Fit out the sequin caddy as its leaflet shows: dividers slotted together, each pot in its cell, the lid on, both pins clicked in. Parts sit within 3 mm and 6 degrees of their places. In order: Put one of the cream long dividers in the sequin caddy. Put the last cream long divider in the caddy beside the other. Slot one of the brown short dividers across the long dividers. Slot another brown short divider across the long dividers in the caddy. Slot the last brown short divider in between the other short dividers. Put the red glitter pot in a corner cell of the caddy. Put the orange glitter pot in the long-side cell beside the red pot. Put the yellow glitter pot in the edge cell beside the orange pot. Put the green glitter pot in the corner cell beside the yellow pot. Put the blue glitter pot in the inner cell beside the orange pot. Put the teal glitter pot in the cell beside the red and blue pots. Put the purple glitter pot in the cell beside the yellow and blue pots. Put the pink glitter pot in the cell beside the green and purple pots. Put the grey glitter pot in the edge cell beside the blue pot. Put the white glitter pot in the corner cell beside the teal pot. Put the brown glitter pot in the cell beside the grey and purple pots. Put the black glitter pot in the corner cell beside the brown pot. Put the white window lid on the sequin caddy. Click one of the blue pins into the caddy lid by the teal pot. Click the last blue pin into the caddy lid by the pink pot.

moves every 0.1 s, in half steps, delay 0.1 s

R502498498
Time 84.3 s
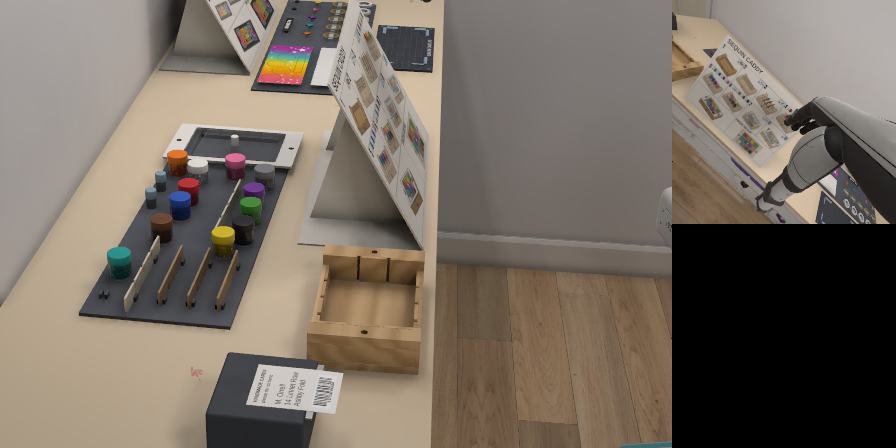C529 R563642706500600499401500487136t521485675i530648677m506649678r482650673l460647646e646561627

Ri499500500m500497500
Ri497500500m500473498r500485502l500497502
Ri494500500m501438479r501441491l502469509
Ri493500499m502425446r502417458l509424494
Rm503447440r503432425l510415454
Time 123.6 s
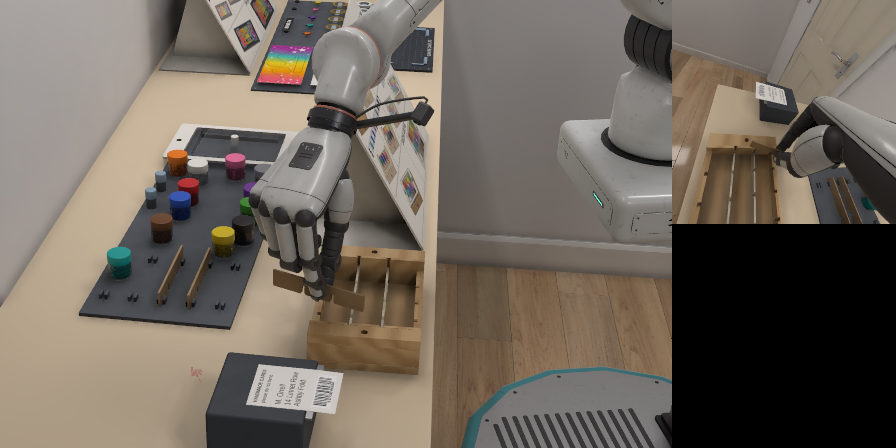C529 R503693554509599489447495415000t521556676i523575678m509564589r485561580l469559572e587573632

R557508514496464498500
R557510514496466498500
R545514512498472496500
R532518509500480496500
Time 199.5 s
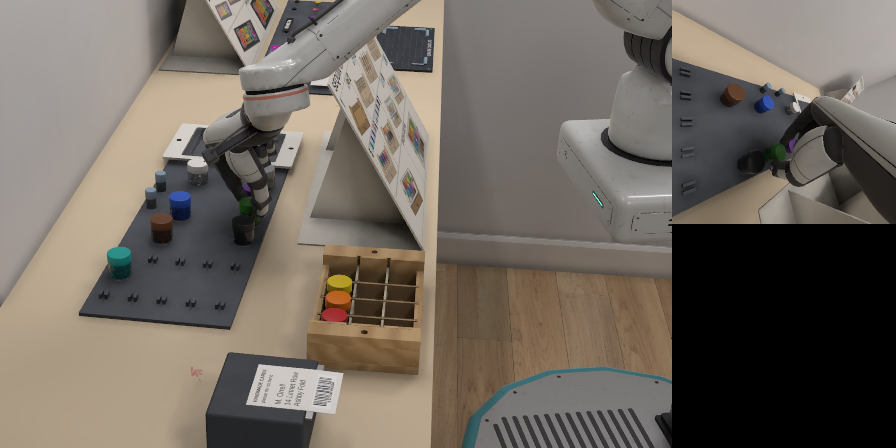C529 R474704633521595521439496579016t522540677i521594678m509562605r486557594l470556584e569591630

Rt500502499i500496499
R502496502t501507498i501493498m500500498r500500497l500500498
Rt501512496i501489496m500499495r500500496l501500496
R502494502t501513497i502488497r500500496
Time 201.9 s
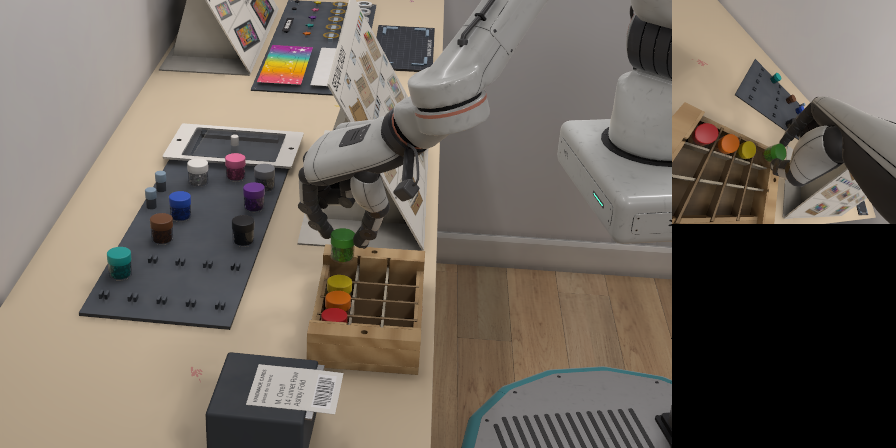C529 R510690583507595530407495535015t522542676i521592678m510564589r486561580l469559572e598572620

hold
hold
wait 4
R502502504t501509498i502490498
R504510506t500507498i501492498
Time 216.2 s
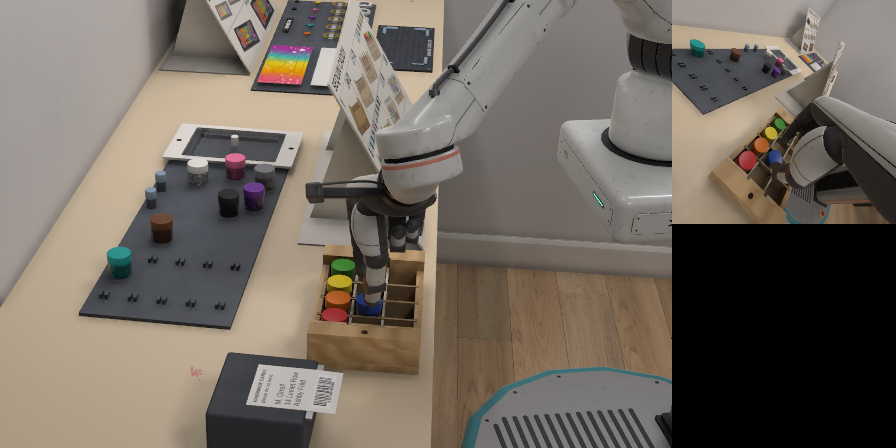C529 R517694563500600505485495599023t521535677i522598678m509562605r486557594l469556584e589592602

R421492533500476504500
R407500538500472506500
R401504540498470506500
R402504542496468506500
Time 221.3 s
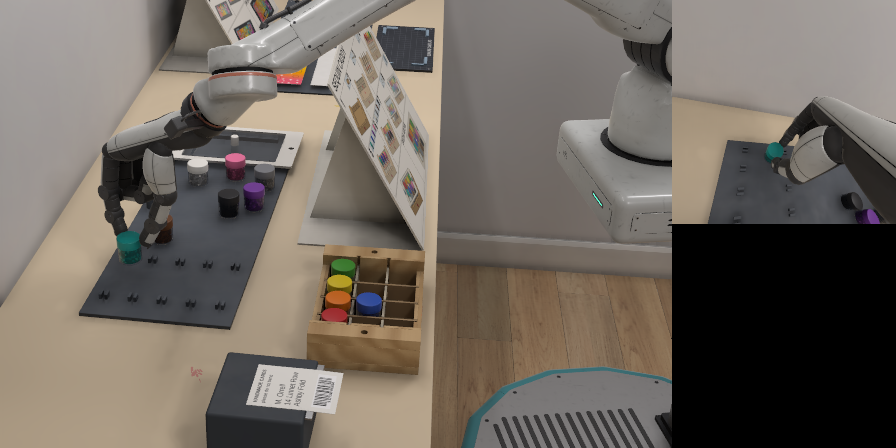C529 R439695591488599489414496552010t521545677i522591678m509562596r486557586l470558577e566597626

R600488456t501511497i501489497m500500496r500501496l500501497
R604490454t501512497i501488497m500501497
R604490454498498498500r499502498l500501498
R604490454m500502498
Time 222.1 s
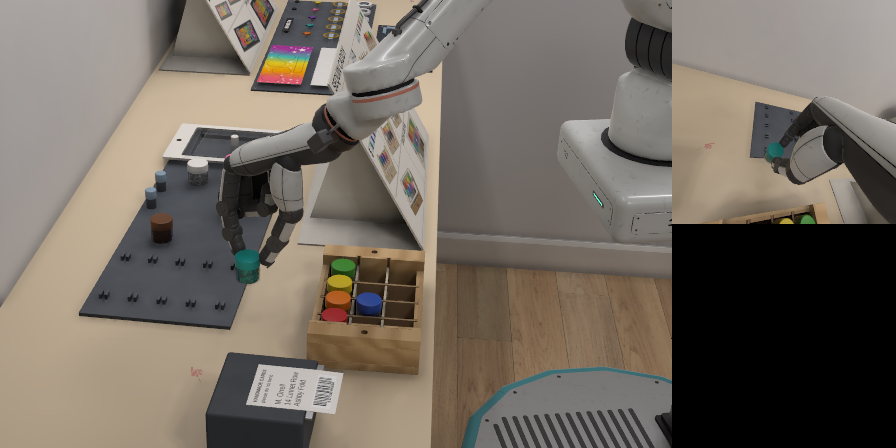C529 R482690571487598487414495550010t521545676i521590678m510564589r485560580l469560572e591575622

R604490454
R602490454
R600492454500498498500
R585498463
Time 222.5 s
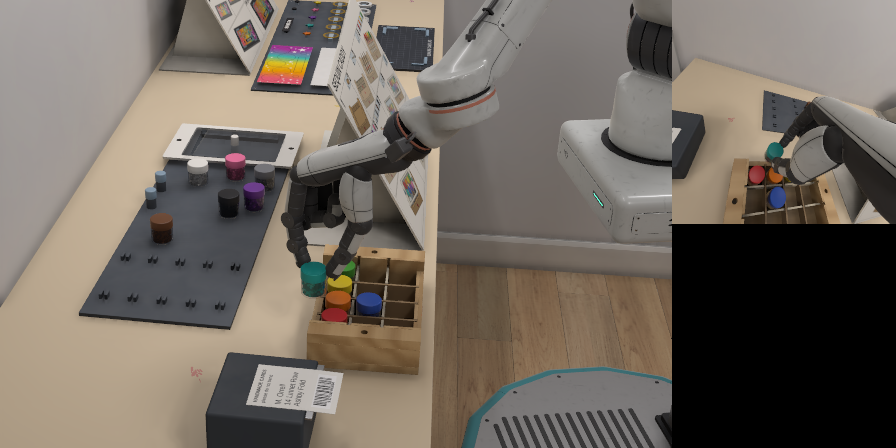C529 R504688561487598486413495550010t521545676i522590678m510564589r485560580l469559572e602569621

R563504474
R536510487
R516510495
R504508500
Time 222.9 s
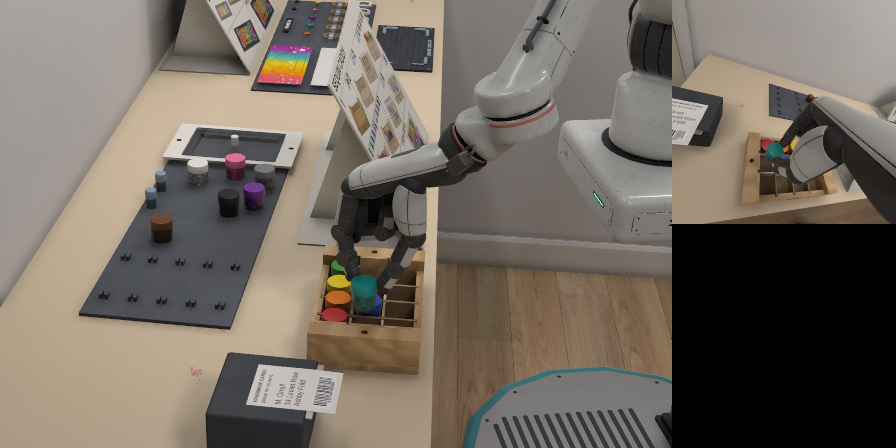C529 R518689554487598487413495549010t521545676i522590678m510564589r485560580l469559572e607568620

R502504500
hold
hold
hold
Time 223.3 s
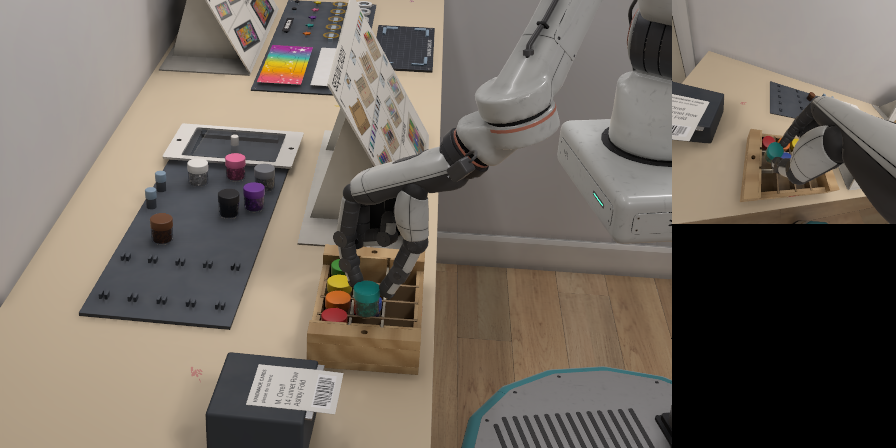C529 R519690554488598486413496549010t521545676i522590678m510564589r485560580l469559572e607568619

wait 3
R502504502t501509498i502491498r500501499
R502512504t500507498i501493498
R502524504t501505499i501494499r500501500
R500532504i500495499m500500502r500500501l501499501
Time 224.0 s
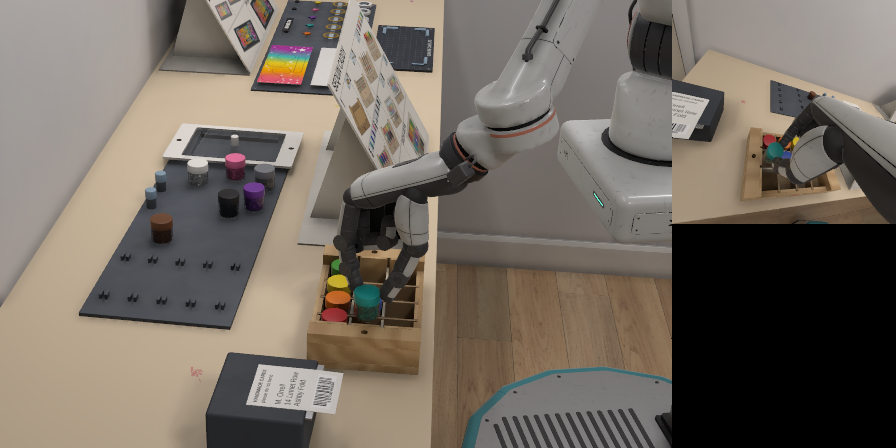C529 R519692554488598487413496549011t521545676i522590678m510564589r486561579l469559572e607569619

R500538504t500504499i500496499m500499503r500499502l501499502
R502536502m500499504r500499503l501499503
R502526502t500503499i501496499m499499504r500499503l501499503
R502514502r500499503l501499503
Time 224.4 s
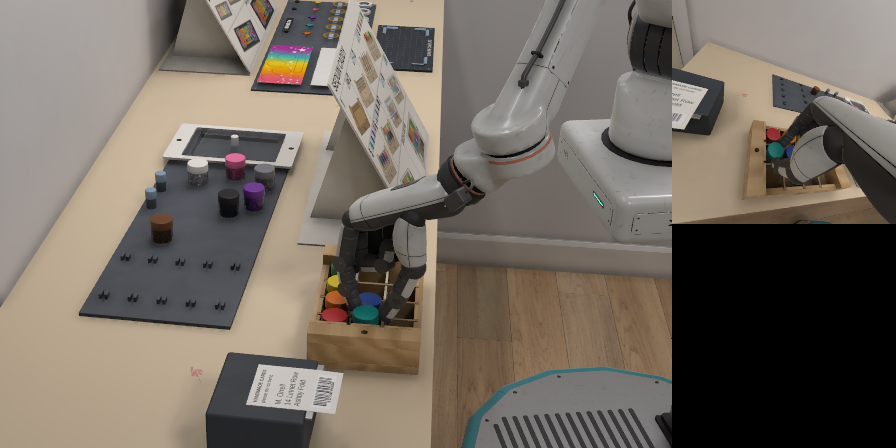C529 R519700554488598487413496549011t521545677i521591678m510563592r486560582l469558574e604572615

R502504502i501497499m500500503
Ri500497499m500500503r500499502l500500502
hold
Rm500500502l501500501
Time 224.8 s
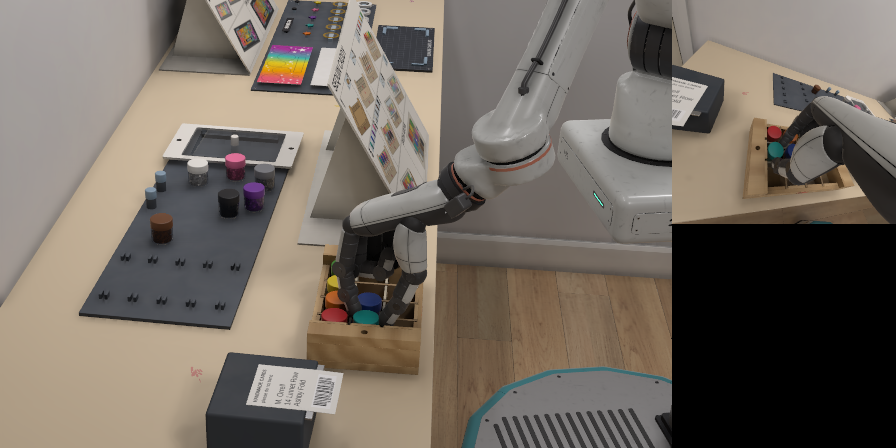C529 R519702554488598486413496549011t521545676i522591678m509562596r486559586l469557577e604572614

Rt500502500i500497500m500500501l501500501
Rt500501500i500499500m500500499l500499500
Rt500499500i500501500m500500499l500500499
Rt500498500
Rt500498500i500502500
Rt500498500i500502500
R500498502t500497500m500500502r500500501l500500502
Ri499500500m500500503r500500503l501498503
Rt501498500m499501505r500501504l501498504
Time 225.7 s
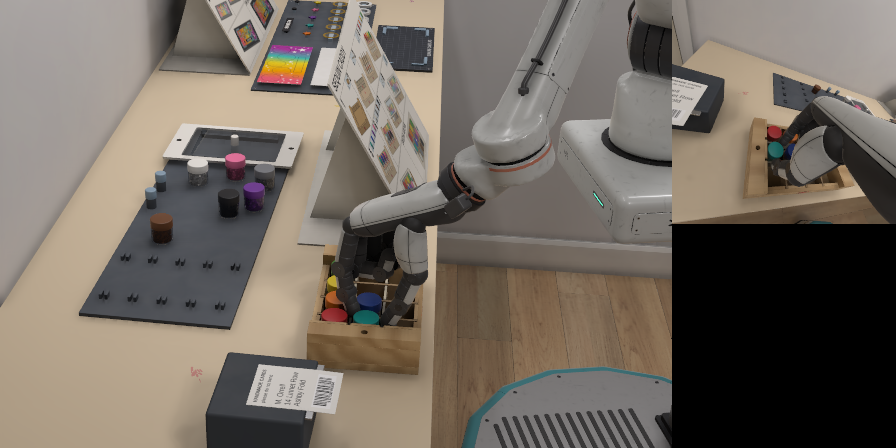C529 R519702554488598486413496549015t521541677i522594678m509562596r486558586l469557578e604572614

Rm499501505r500500503l501499504
R502496502m500500503r500500503
R502490502m500500503l500500502
R502480502m500500503r500499502
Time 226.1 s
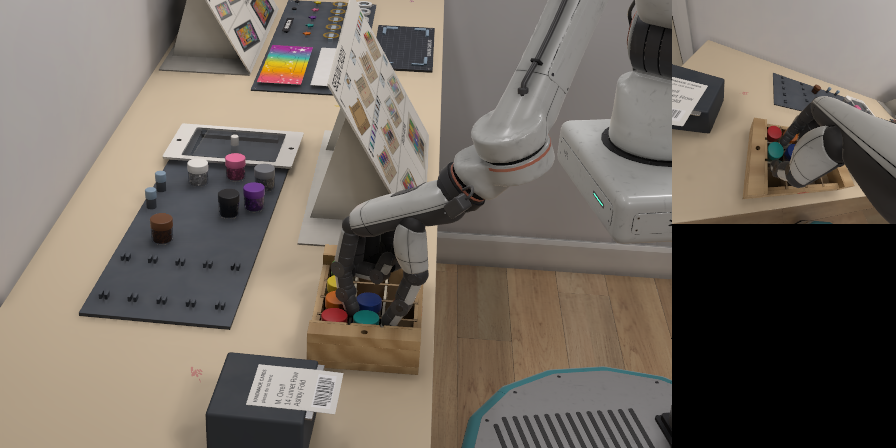C529 R519702554488598486413496549017t521539677i521595678m509562601r486558591l470555583e604572614

R500474502r500499502l500500501
R500476502t500499500m500500502
R502484504l501500501
Rr500500501
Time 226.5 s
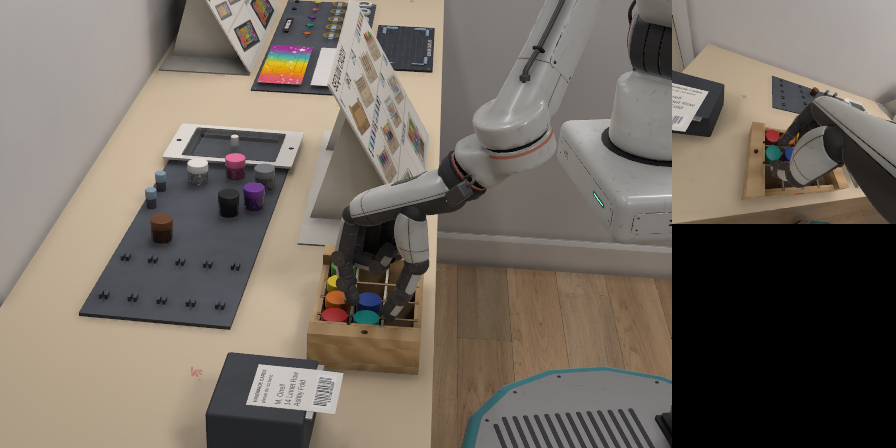C529 R519697554488598486413496549017t521539677i521594678m509562604r486557593l469555584e605571616

R502498502i501500500m499500501
hold
R500498502t500497500i500502500
R500488504i500503500
R496480508
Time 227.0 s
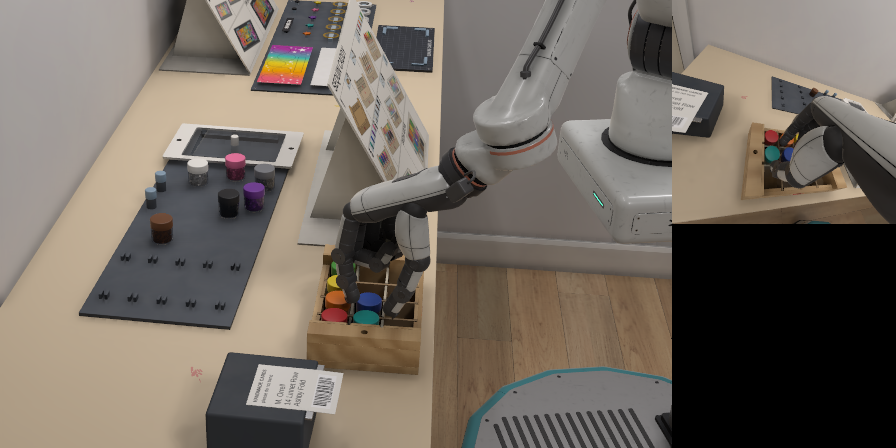C529 R519697554488598486413496549019t521538677i522595678m508562605r486557594l470555585e605570617

R489476526504504498500t500499500
R478480549510508496500
R465486569512510494500
R457496586514512491500
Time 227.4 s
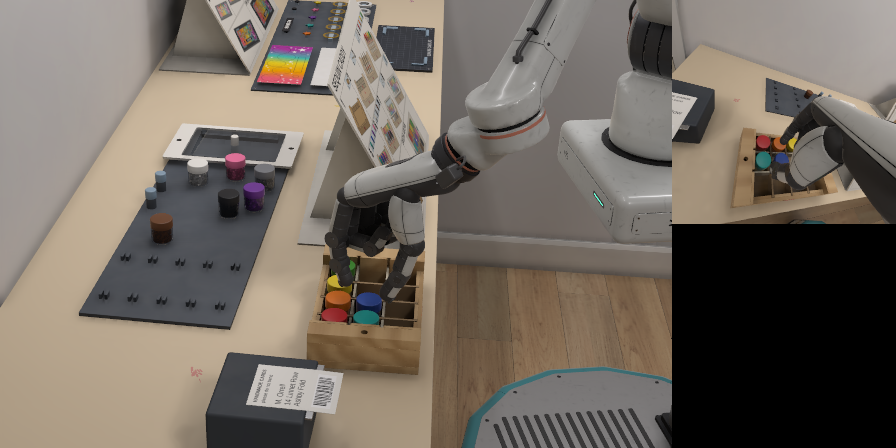C529 R516693560489599490414496551022t521536677i523597678m508562606r486557594l470555585e605569619

R452502596516512489500
R452504598518514489500
R454504594518514489500
R454504594518512489500
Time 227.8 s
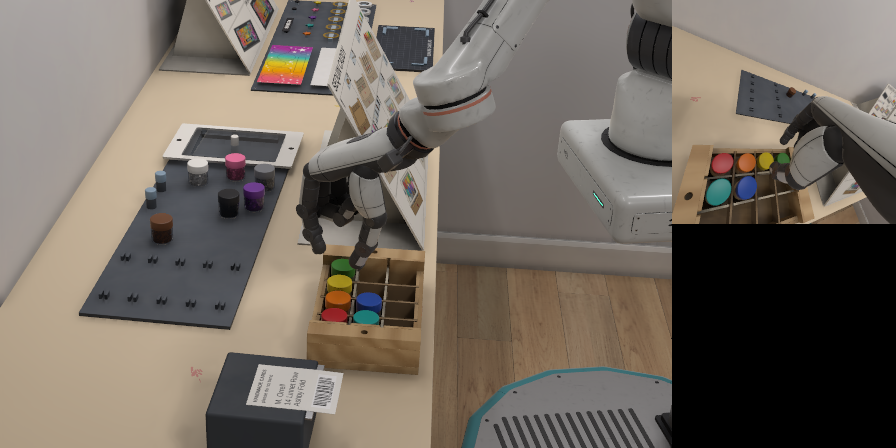C529 R507693580497600501419497559022t521536677i523597678m508562606r486557594l470555585e599570623

R452504596516512489500i499501500m501500500
R452504596516514489500
R454504594516514489500
R452504596518512489500
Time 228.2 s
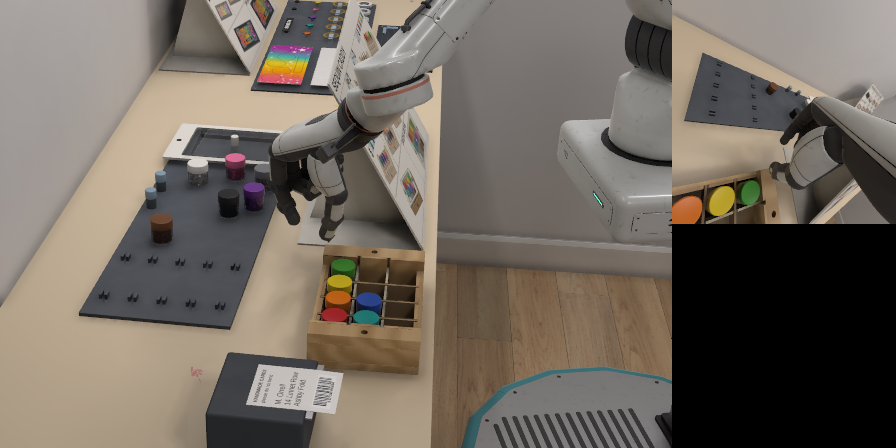C529 R497694601507599512425497566023t521536677i522598678m509562606r486557594l470555585e591573626

R452504596516512489500
R452504598516514487500
R454504598516514487500
R454506594514512487500
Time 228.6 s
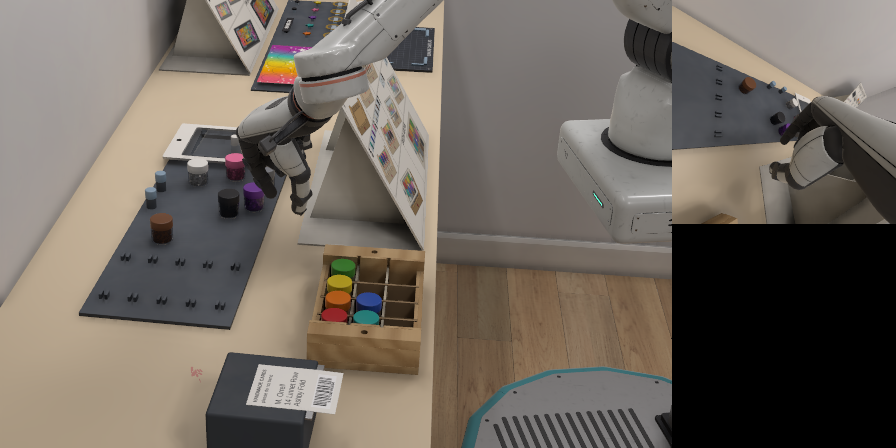C529 R486695622518596522431497573023t521536677i522598678m509562606r486557594l470555585e580580629

R455506588514510489500
R461506578512510492500
R476506551508506494500
R489504526506502498500
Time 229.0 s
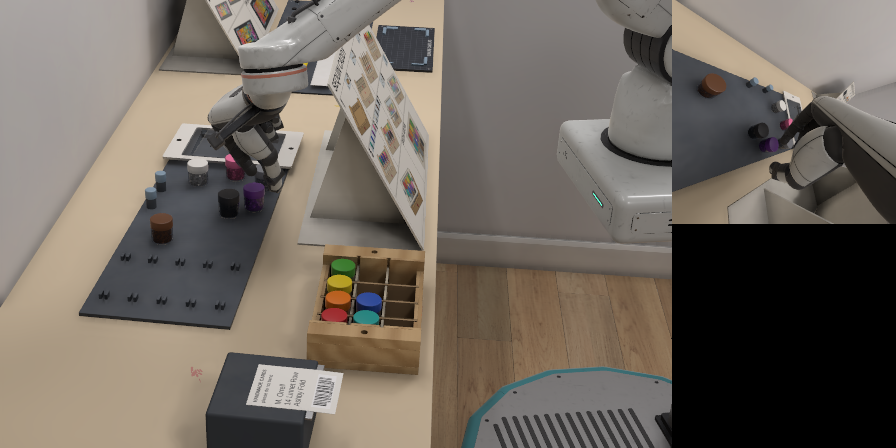C529 R477696641530591528438496578023t521536677i522598678m509562606r486557594l470555585e569589633

R496502510
R498500506502500500500
hold
hold
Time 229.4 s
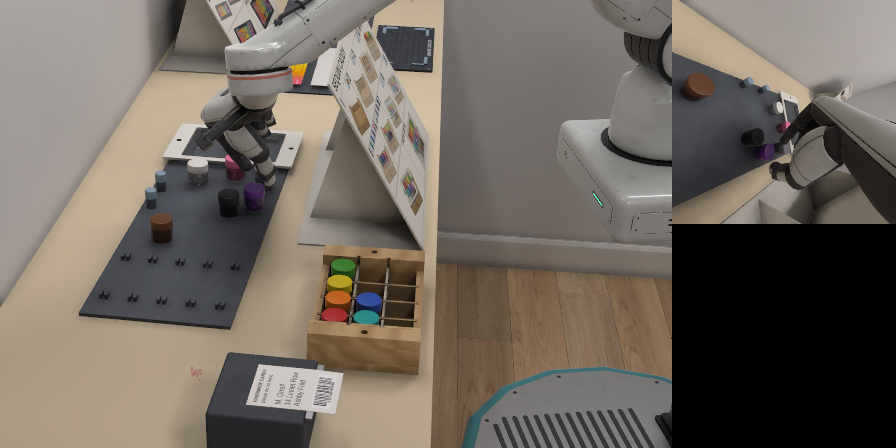C529 R476697645532590530439496579023t521536677i522598678m509562606r486557594l470555585e567592633

hold
hold
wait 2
R502504502
R500512504
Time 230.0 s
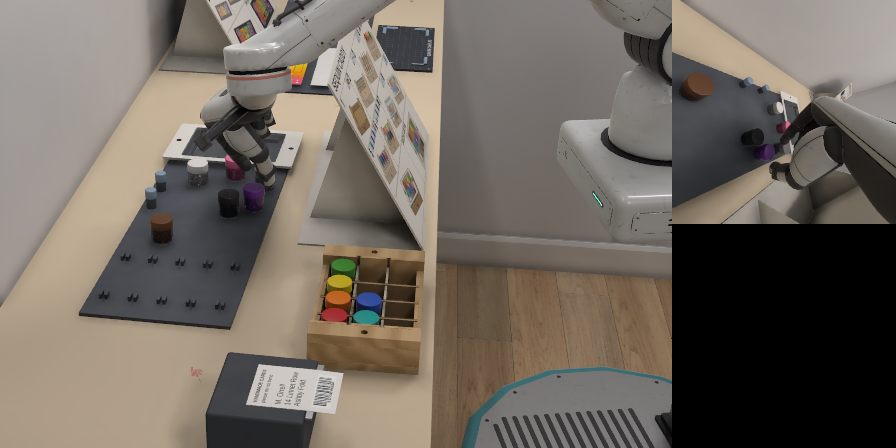C529 R475697645532590530439496579023t521536677i522598678m509562606r486557594l470555585e567592633

R500522504
R500528502
R502524502
R502514502
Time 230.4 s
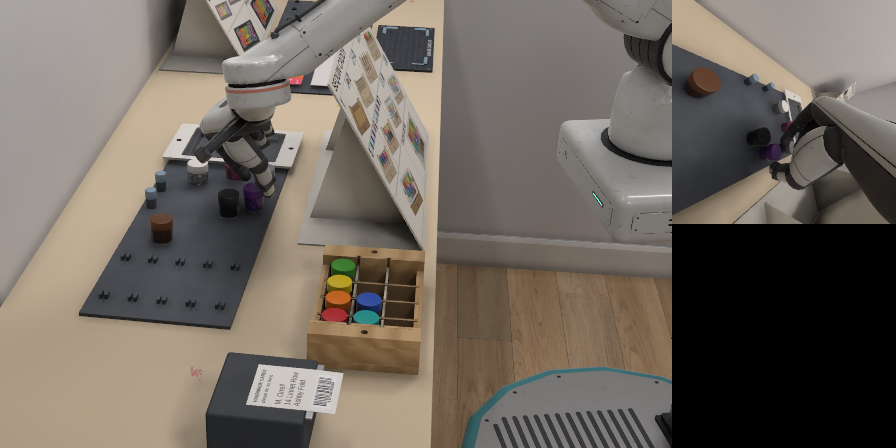C529 R475703645532590530439496579023t521536677i522598678m509562606r486557594l470555585e565594633

R502502502500500502500
hold
hold
hold
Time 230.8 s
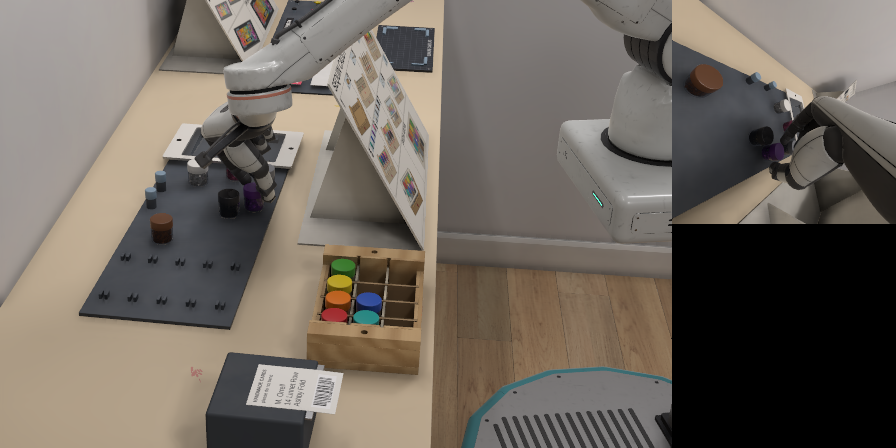C529 R475704645531590530439495579023t521536677i522598678m509562606r486557594l470555585e565595633

R502500500t500503500i499497500
Rt500505500i499494500
Ri500494500
Rt500504500i501493500
R502496502t500504500i501493500
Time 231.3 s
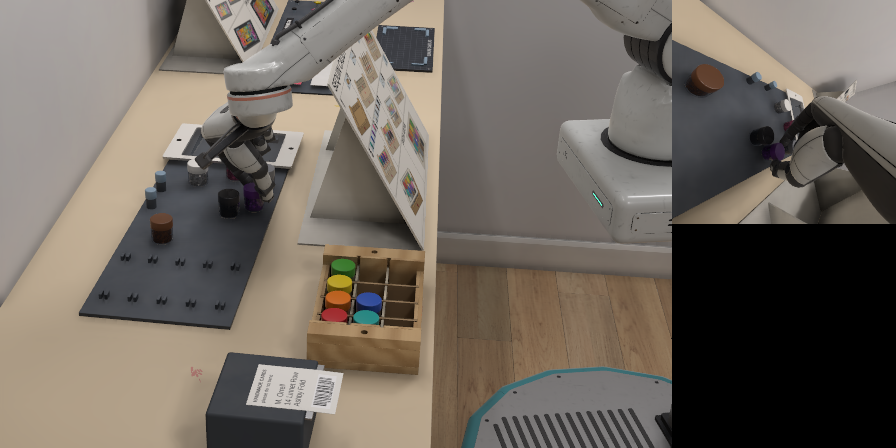C529 R475704645531590530439495579016t521540677i521593679m509562606r486557594l470555585e565595633

Rt500501500i500496499
Rt501507498i501493497m500500497r500500498l500501498
R500496502t501512496i501490496m500499495r500500496l501500496
R500486502t501514496i501489497r500500496l501501496
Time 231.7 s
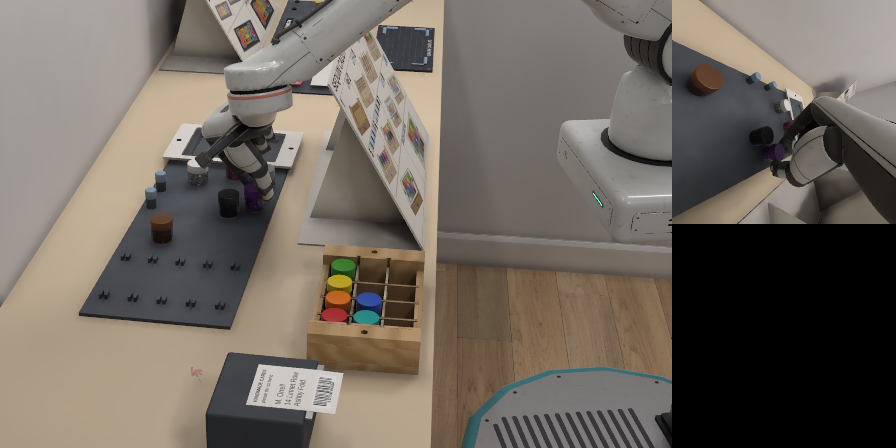C529 R475704645531590530439495579014t521540677i522589678m509562604r486557593l470556583e565595633

R504476500m500500495r500500496l501501496
R510464490m500500495r500500496l501501496
R519458475500498500500m500500496r500500496
R532462449500496500500m500500496r499501496l500501497
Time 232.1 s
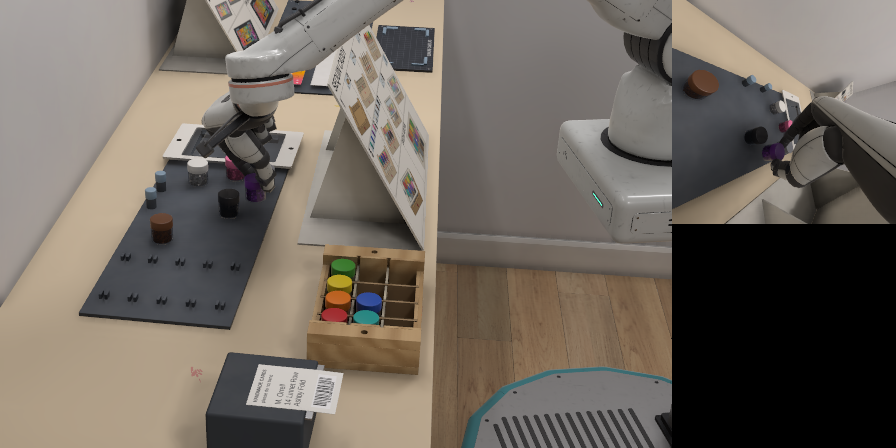C529 R476698644531590530438495579013t521541676i522590678m510562597r486557587l471557578e566592633

R545472428500496500500m500500496r499501496l500500497
R555482416500496500500t502512498m500500496r500501496l500501497
R557484410500494498500m499500496r500501496l500501497
R557484410500494498500
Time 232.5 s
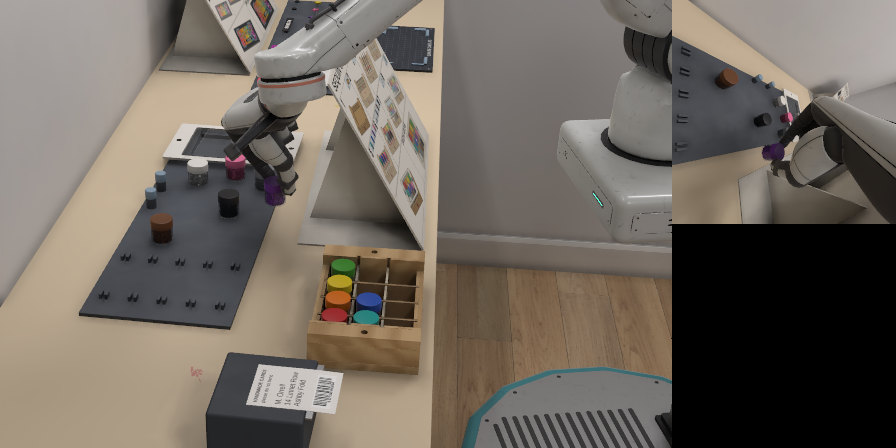C529 R486693628529590531436494576013t521541676i522590678m510562592r486558582l470558574e573587628

R559484410500494498500i502488497m500502498r499502498l500501499
R559484410498496498500
R557484410498496498500
R557484410498494498500
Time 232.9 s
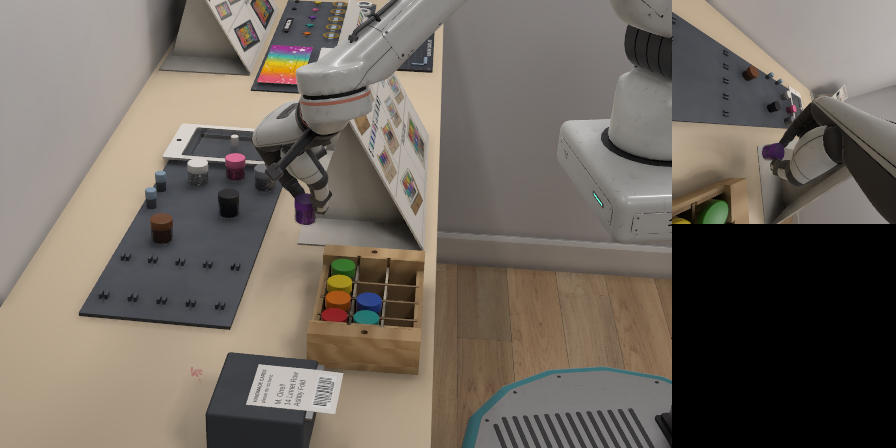C529 R498690608528590532432494573014t522541677i522590678m510563590r486560580l469559573e581584620

R559484410498494498500
R557482412498494498500
R557484410500496498500
R553490418500496498500
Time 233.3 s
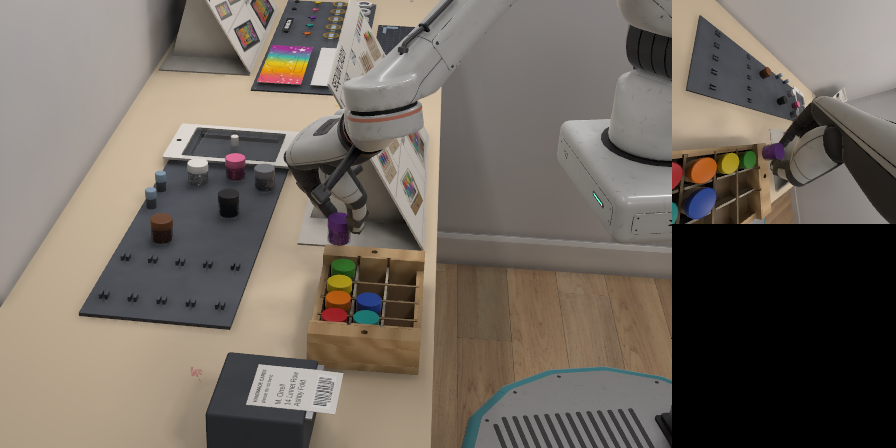C529 R510686588526590534429495570014t522541677i522590678m510563590r486560580l469559573e587583613

R547498426498496498500
R534512449498496498500
R519522471
R508522490
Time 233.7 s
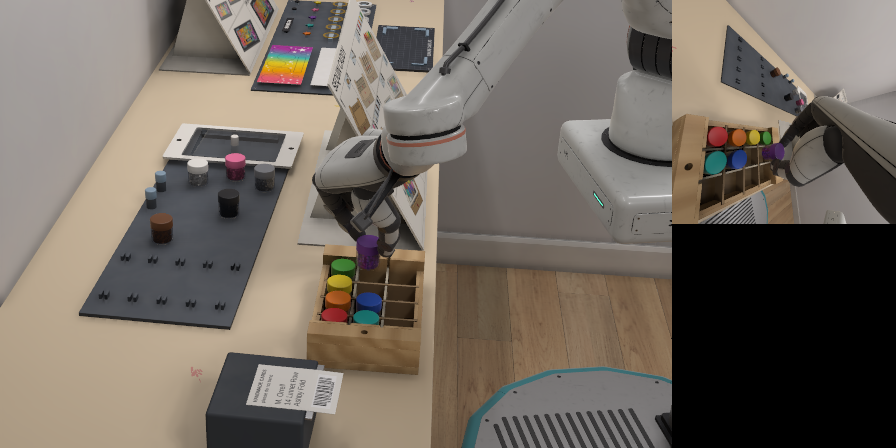C529 R519687574526590535427495568014t522541677i522590678m510563590r486560580l469559573e591586606

R504512500
R502504502
R500502502
hold
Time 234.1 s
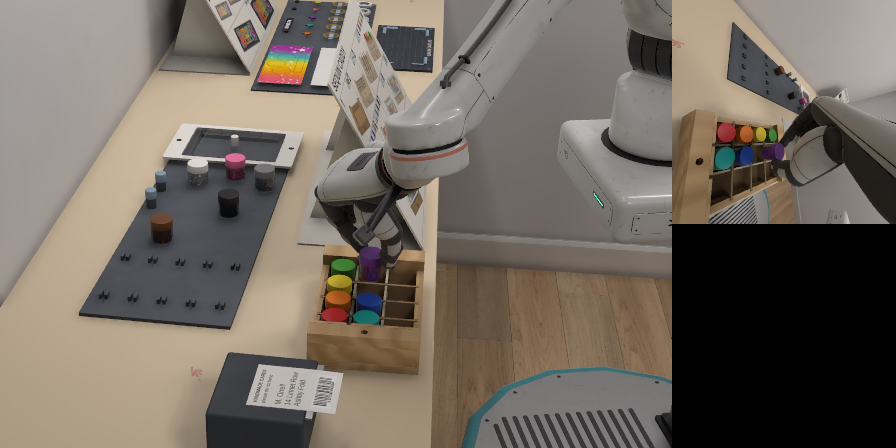C529 R519690573526590534427495568014t522541677i522590678m510563590r486560580l469559573e591588604

hold
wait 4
R504504504t501509498i501491498m500501499r500502499
R504510504t501507498i501493498
R504522504498500502500t500505498i500494498r500501500
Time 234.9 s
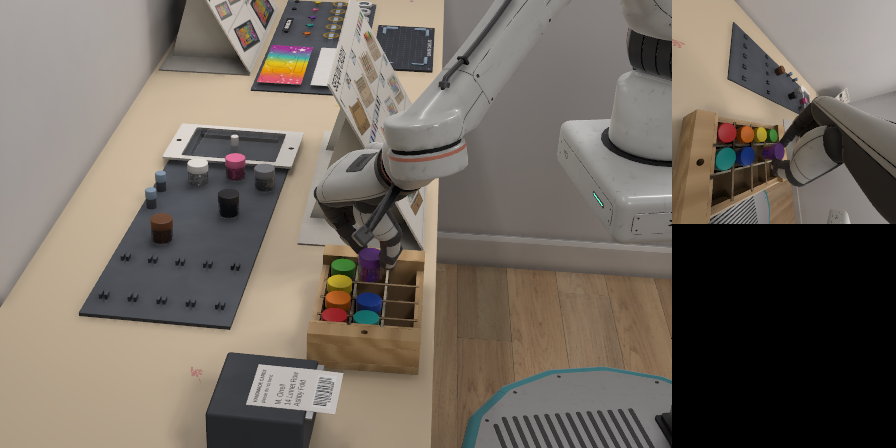C529 R519691573526590534427496568014t522541677i522590678m510564589r486560580l469559573e590588604

R502532502t500504499i500495499m500499502
R502538502i500496499m499499503r500499502l501499502
R502538502t500504499i500497499m499499504r500499503
R502526502m500499504r500499503l501499503
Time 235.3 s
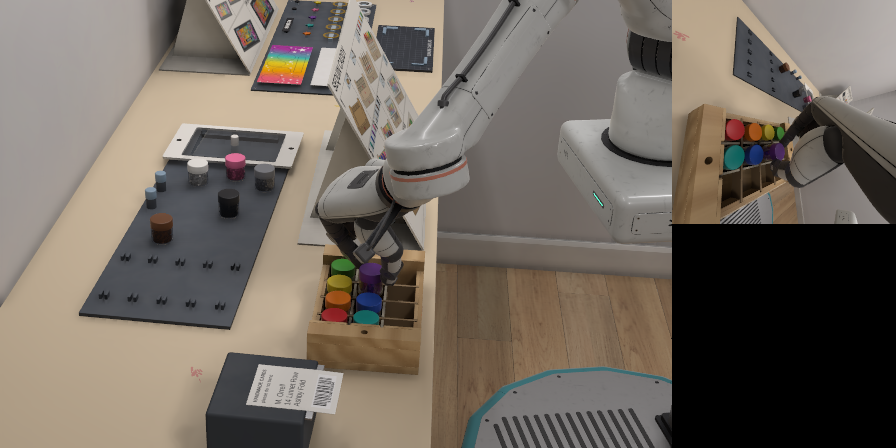C529 R519698573526591534427495568015t521541676i521591678m509563590r486561580l469559573e589590603

R502514502t500503499m500500504r500499503
Rm500500503l500499502
Rm500500503r500499502l500499502
hold
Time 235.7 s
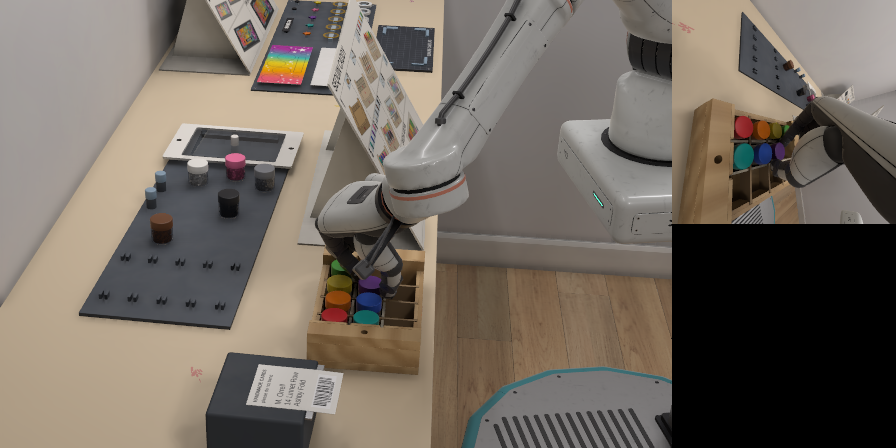C529 R520702573526591534427495568015t521541676i521591678m509562595r486559584l469558576e589592602

Rr500500501l501500501
Rt500502500i500497500
Rt500501500i500499500l501500500
Rt500499500i500501500m500500499r500500499l500500499
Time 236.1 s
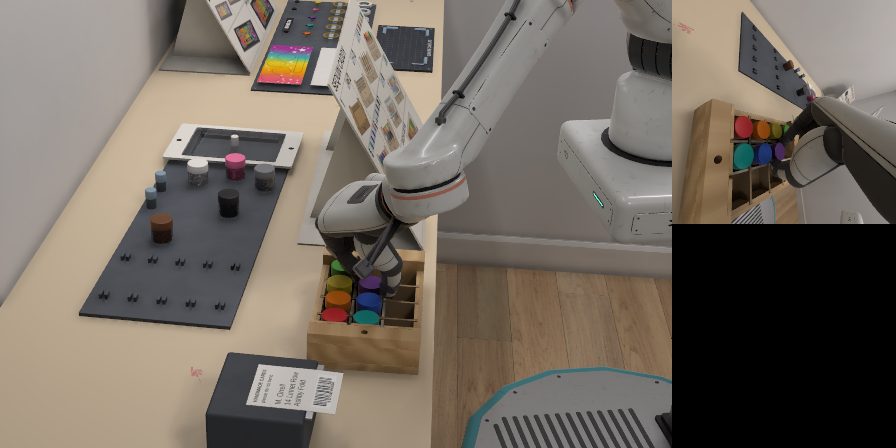C529 R520702573525591534427495568015t521540676i521591678m509562596r486559586l470557578e589592602

hold
hold
R502490504
R502480504
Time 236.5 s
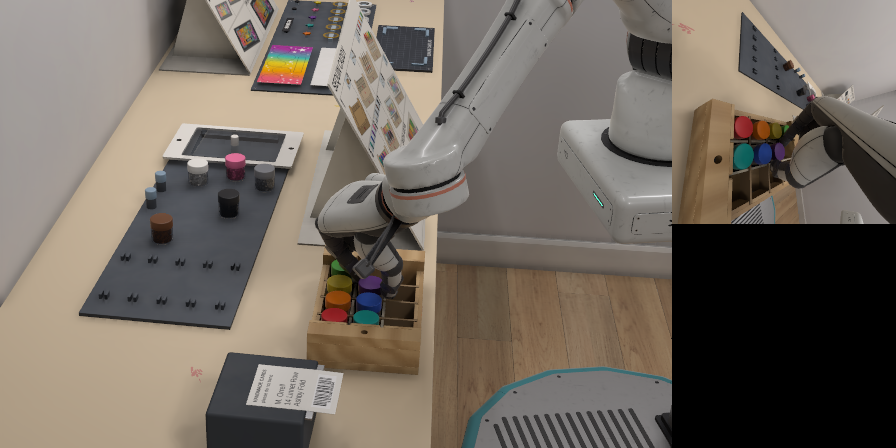C529 R520702573525591534427495568016t521539676i521592678m510562595r486559585l469557577e589592602

R502474502
R502476502i500501500m500500503r500500503l500500502
R502484502r500500504
Ri500501500m499500503r499501505l500500502
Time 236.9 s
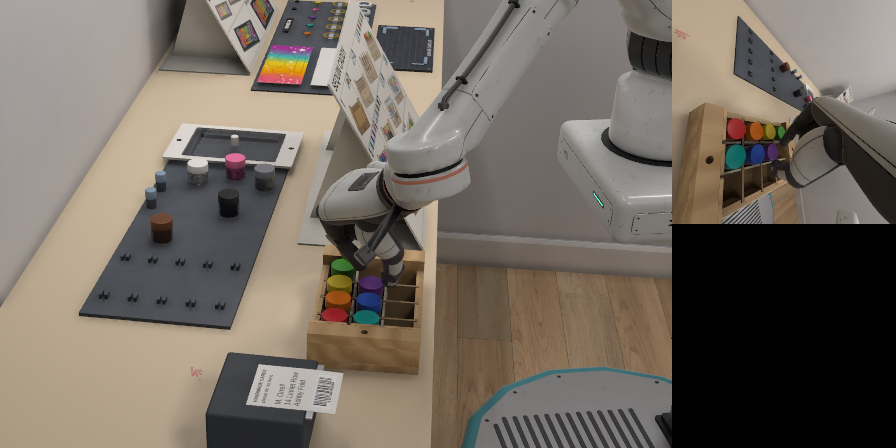C529 R520697573525591533427495568016t521540676i522593678m510562597r486559587l469557578e590590603

Rm499500503r499500503l501500502
Rm500500503r500500503l501500502
R500496502t500496501i500503500m500500503l500500502
R500490504i500503500m500500503r500499502l500500502
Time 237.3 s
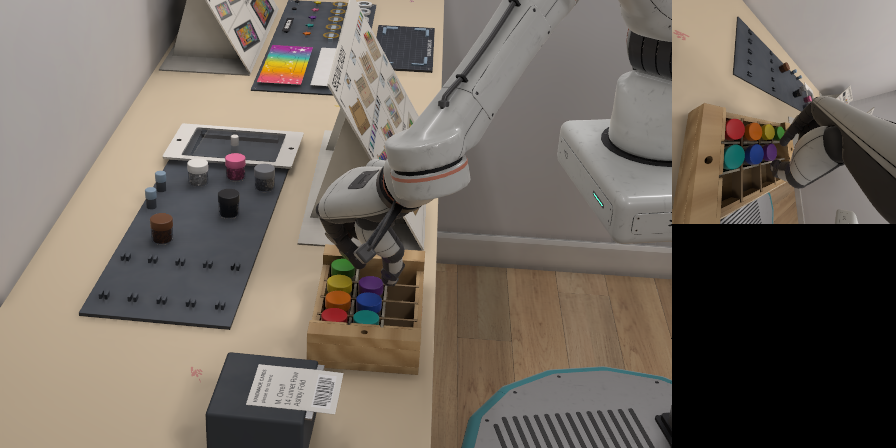C529 R520697573525591533427495568017t521539676i522594678m509561600r486559591l469557581e590590603

R496482508m500500503l500500502
R483476525500502500500m500500503r500499501l501500502
R466478545498504502500r500499501l501499502
R447488568498506502500
